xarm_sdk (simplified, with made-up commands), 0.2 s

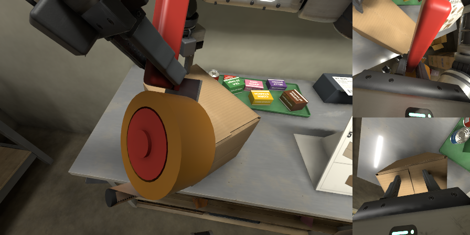R 504 -53 1028, 7 7 -100, 40 -91 -3, 58. L 280 -14 1182, 5 -58 -81, -72 -59 37, 22. Base. Head -6 50. Camera 116 -8 1292, 64 -7 -77, -11 -99 0
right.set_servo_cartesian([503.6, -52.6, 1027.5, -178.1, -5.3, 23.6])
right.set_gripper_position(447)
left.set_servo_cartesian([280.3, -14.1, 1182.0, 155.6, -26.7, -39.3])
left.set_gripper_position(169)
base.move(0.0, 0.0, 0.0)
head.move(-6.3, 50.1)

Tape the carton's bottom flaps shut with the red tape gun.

right.set_servo_cartesian([504.5, -53.9, 1022.4, -178.1, -5.2, 23.5])
right.set_gripper_position(449)
left.set_servo_cartesian([272.6, -73.3, 1177.3, 154.8, -40.5, -41.6])
left.set_gripper_position(0)
base.move(0.1, 0.0, 0.0)
head.move(-6.1, 49.9)
